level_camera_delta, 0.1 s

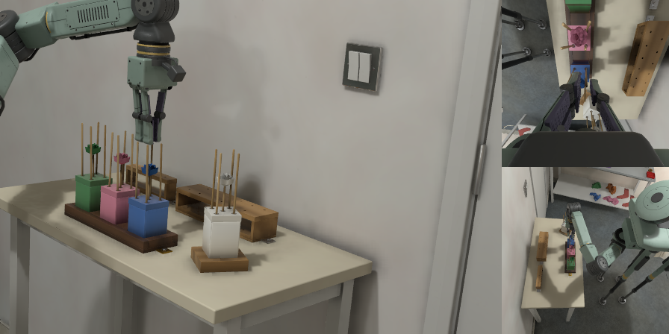R -170 305 1487, 1 100 1, 71 -1 70, 16. Base. Camera 520, 2 23 97, 100 -8 0

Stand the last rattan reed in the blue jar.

R486474487500500500537 B500500500
